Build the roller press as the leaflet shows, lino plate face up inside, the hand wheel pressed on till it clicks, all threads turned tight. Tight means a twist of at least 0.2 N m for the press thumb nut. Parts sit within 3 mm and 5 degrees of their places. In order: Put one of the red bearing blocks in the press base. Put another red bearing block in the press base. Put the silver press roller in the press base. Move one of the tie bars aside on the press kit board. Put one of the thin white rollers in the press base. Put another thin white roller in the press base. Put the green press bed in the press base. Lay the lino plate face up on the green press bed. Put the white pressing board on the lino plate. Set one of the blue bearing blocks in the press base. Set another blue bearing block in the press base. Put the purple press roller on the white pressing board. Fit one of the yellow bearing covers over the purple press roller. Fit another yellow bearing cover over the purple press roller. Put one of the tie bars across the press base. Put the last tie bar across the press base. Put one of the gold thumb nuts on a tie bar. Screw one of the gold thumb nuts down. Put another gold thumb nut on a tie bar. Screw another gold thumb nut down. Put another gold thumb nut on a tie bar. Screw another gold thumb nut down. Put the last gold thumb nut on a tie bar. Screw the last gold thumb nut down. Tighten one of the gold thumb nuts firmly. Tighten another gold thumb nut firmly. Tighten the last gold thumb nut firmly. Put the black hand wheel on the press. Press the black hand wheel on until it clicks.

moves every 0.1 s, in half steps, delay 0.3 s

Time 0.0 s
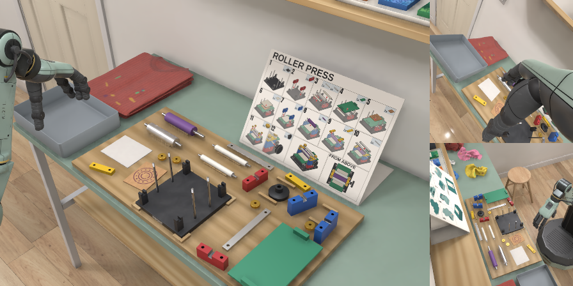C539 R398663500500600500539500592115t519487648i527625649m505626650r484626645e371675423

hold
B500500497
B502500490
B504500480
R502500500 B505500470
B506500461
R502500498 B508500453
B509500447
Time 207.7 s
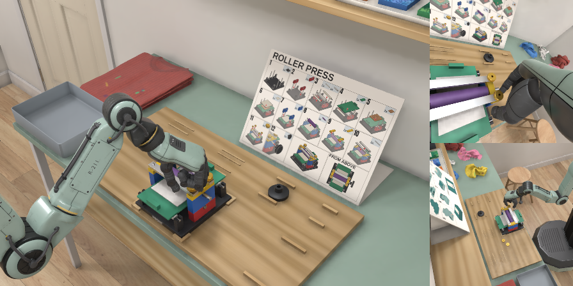C539 R475700466497600500600503502021t519530649i519587651m508553590r487549579e393691414

R457498521i501490498
R482500545i500495499
R512502558i499502501
R537502536i499504501
R546502504i499504501
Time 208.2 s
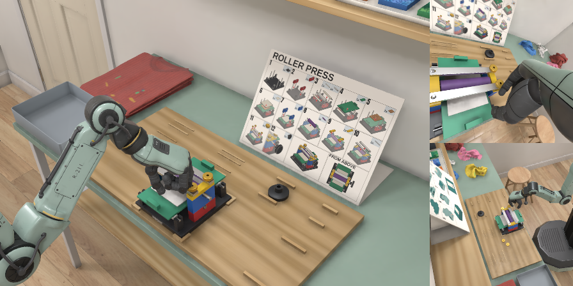C539 R466700466497600500600503501016t519530649i521578649m508553589r487549579e388692412

R537500481
R522500472
R511500468
R502500462i498501500
R489502465
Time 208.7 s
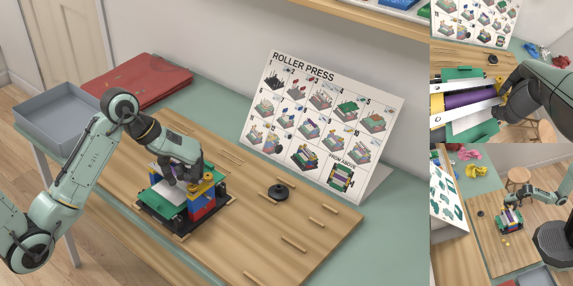C539 R474700472496600500600504502017t519530649i521580650m508553590r487549579e395690418

R479500473i499495499
R470500486i500493499
R465500493
R458498505i501491498
R457498520i501490498
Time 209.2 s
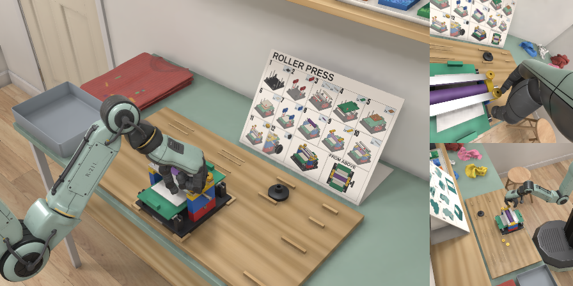C539 R474700465497600500600503502020t519530649i519587651m508553590r487549579e393691414

R480500545
R512502560i500501500
R537502538i499503501
R546502504i499503501
R537500479
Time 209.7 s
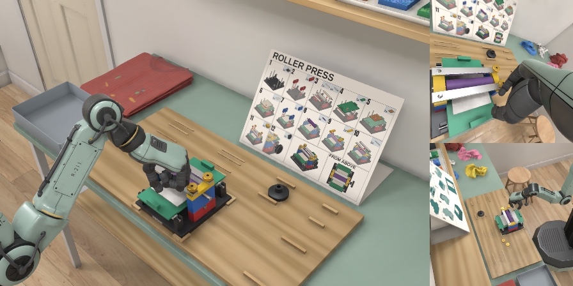C539 R466700468497600500600503501016t519530649i521578649m508553589r487549579e389692413

R521500470i500501500
R509500467i499502500
R502502464
R491502465
R479500475i499494499
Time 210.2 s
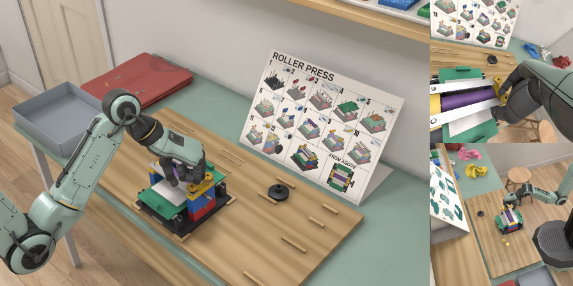C539 R475700471496600500600504502018t519530649i521582650m508553590r487549579e395690418

R470500486
R465500493i500492499
R458498505i500490498
R454498515i501490498
R468498514i500493498
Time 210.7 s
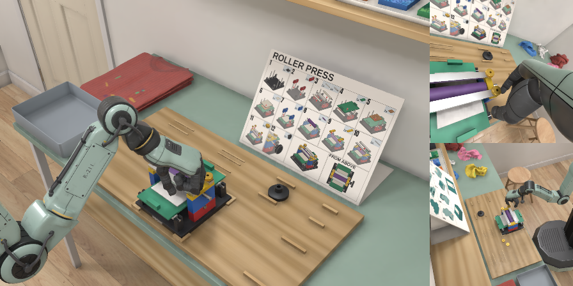C539 R473700464497600500600503501021t519530649i519588651m508553590r487549579e391692413

Ri499501500
Ri499503501
Ri499504501
hold
hold
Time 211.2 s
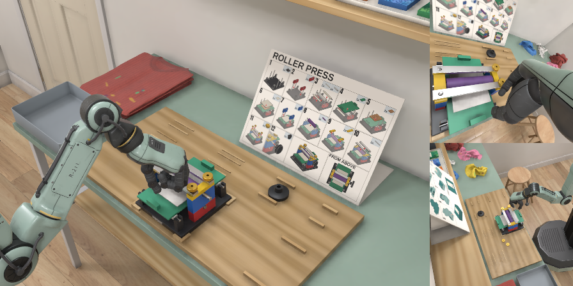C539 R465700466497600500600503502016t519530649i521578649m508553589r487549579e388692412

R509500533
R523502556
R539502539
R546502506
R537500481
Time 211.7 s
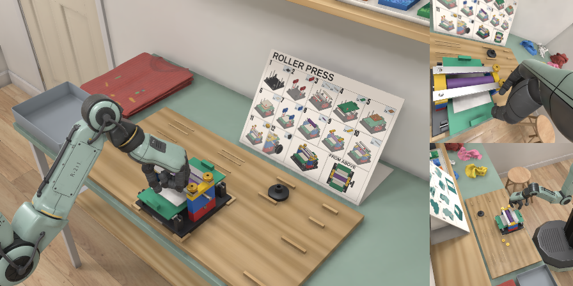C539 R466700470497600500600503502018t519530649i520581650m508553590r487549579e391691416

R521500470
R509500467
R501502465
R490502469
R479500475i499494499
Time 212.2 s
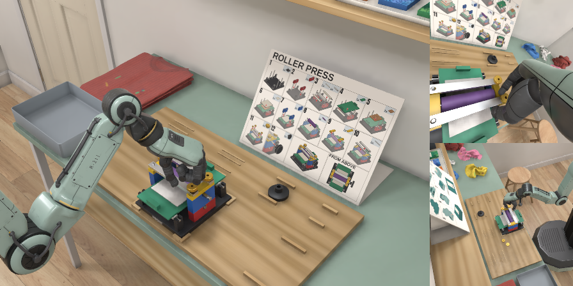C539 R475700471496600500600504502018t519530649i521583650m508553590r487549579e395690417

R471500484i500492499
R465500491
R458498505i501490499
R457498521i501490499
R480500545
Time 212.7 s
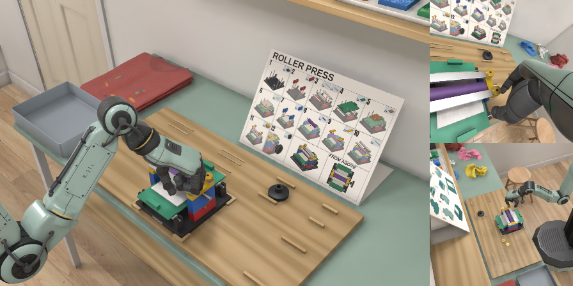C539 R472700464497600500600503501020t519530649i519587651m508553590r487549579e390692412

R510500557i499501500
R537502536i499504500
R548502504i499504500
R537500481
R520500472
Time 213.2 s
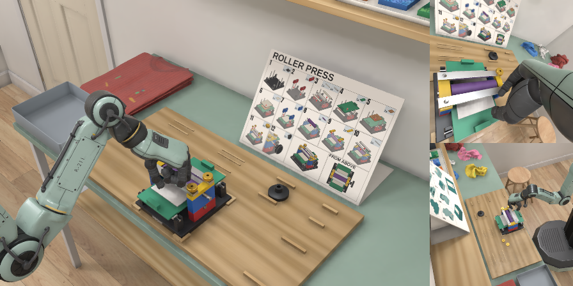C539 R467700472497600499600503502016t519530649i521577650m508553589r487549579e391691416

R509502467i499503501
R502502462i498503501
R491502463
R479500473i499495499
R471500484i500493499
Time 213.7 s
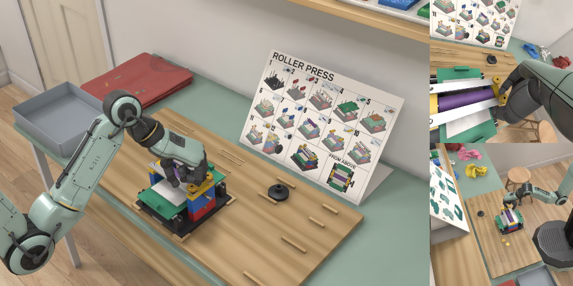C539 R476700470497600500600503503019t519530649i521585651m508553590r487549579e395691417

R465500493i500492498
R458498505i501491498
R457498520i501490498
R480500545
R510500559i499500500
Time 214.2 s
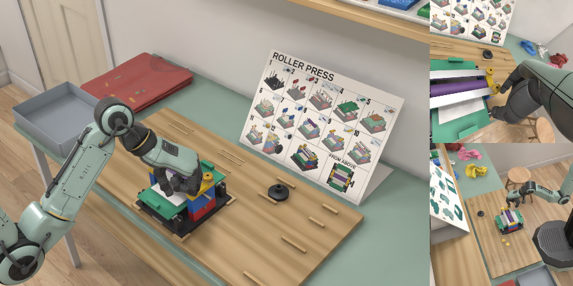C539 R470700464497600500600503501020t519530649i519585650m508553590r487549579e389692412

R537502538i499503501
R548502504
R537500479
R521500470i500501500
R509502467
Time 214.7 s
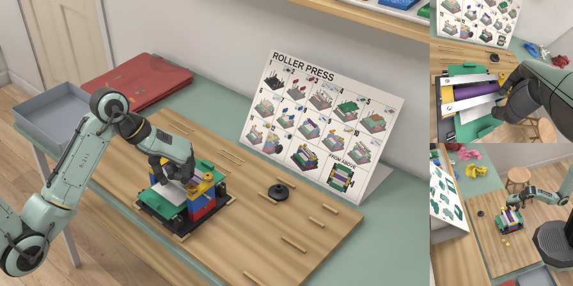C539 R470700474497600499600503502017t519530649i520580650m508553589r487549579e393691417

R502502464
R491502467
R479500473500502500500i499494499
R469500483i499493499
R463500492i500492499
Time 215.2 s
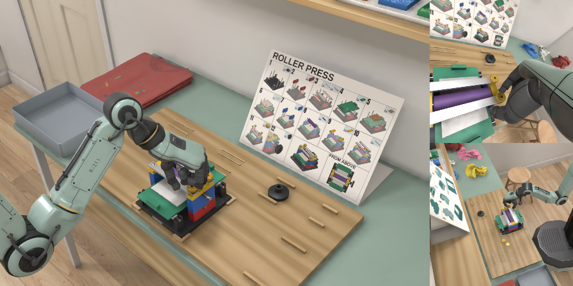C539 R476700468497600500600503502020t519530649i520587651m508553590r487549579e394691416

R458498505i500491498
R456498515i500490498
R470500514i500493499
R489500504i499501500
Ri499504501
